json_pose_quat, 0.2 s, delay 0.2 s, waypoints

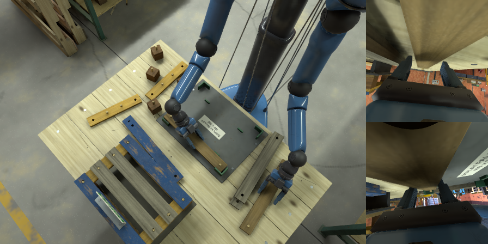R 557 8 39, 10 73 -68, -99 13 -1, 53. L 561 418 24, 76 1 -64, -2 100 0, 73. Base. Camera 944 223 1328, -31 -24 -92, -61 79 0
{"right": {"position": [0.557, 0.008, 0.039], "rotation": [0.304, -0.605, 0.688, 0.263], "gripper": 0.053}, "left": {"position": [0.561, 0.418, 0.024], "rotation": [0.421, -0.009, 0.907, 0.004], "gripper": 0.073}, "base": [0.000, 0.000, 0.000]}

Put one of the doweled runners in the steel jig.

{"right": {"position": [0.555, 0.009, 0.025], "rotation": [0.320, -0.598, 0.678, 0.281], "gripper": 0.043}, "left": {"position": [0.569, 0.416, 0.020], "rotation": [0.421, -0.006, 0.907, -0.001]}}
